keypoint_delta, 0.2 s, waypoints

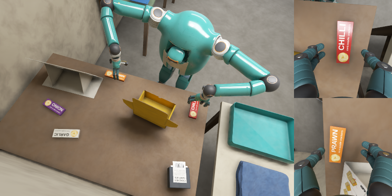R -164 1047 774, -1 100 -2, -11 -2 -99, 93, tips 0 -56 146, 12 55 147, -12 55 147. L 409 1053 533, 3 99 15, 96 2 -28, 93, tips 0 56 146, 12 -55 147, -12 -55 146. Base. Camera 1146, 5 88 47, 100 -5 0

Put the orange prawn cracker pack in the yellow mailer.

R478509520523498505488502502t500499501i500501500m500501500 L500500501503500495495499499t500501500i500499500m500499500 B500500500
